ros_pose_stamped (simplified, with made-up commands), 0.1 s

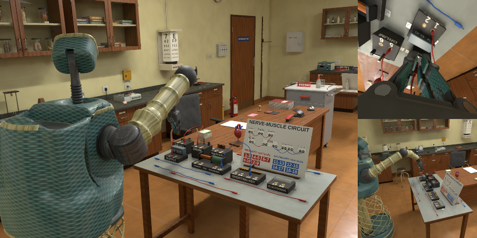R 969 23 220, 38 0 -92, 1 100 1, 11. Base. Camera -900 -942 817, 87 44 -24, 44 -90 -4
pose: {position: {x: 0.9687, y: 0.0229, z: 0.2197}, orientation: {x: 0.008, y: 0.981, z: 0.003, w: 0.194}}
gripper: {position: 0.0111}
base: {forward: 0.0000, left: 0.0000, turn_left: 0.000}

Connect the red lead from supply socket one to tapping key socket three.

pose: {position: {x: 0.9945, y: 0.0482, z: 0.2184}, orientation: {x: 0.071, y: 0.969, z: -0.016, w: 0.236}}
gripper: {position: 0.0003}
